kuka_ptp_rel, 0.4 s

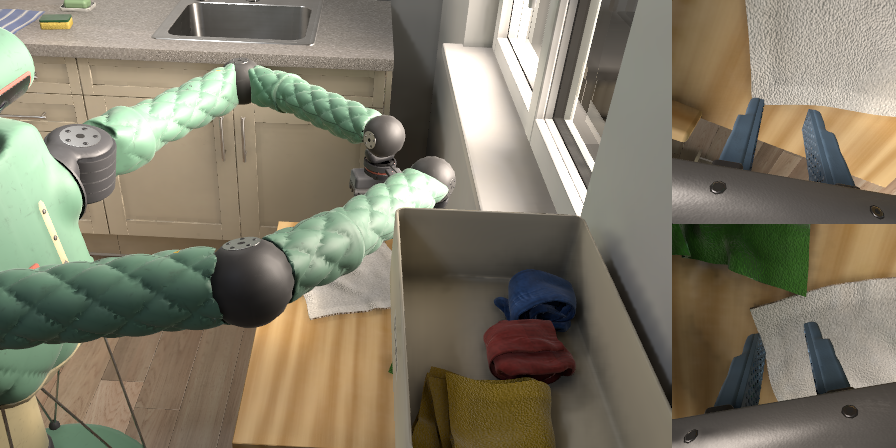R joints 103 -10 -103 68 -69 84 128, 743 354 78, -6 -4 -100, -80 -60 8, 33. L joints 79 82 -75 116 94 -96 -26, 611 523 65, -7 -4 -100, -86 -50 8, 33. Torso joints 464. Camera 897 -750 933, -23 79 -56, 96 29 3

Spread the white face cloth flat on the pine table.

R: PTP_REL {A1 -1.35, A2 -1.56, A3 -0.72, A4 -2.16, A5 -0.59, A6 -0.64, A7 -0.58}
L: PTP_REL {A1 -0.91, A2 -0.36, A3 -0.30, A4 -1.19, A5 -0.98, A6 1.38, A7 3.50}
